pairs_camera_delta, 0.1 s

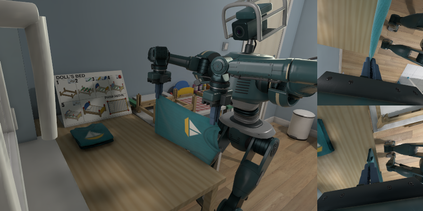R 0 -49 1024, -5 93 35, 81 -17 56, 4. L 207 59 764, -4 94 35, 80 -17 57, 4. Base. Camera 1312, 5 -94 -35

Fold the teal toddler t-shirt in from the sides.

R: position x=-19 y=+18 z=-8 rotation rx=-0.2 ry=-0.1 rz=+0.3 grip=-4 | L: position x=-19 y=+18 z=-8 rotation rx=-0.1 ry=-0.1 rz=+0.2 grip=-3 | base forward=+0 left=+0 turn_left=+0.0
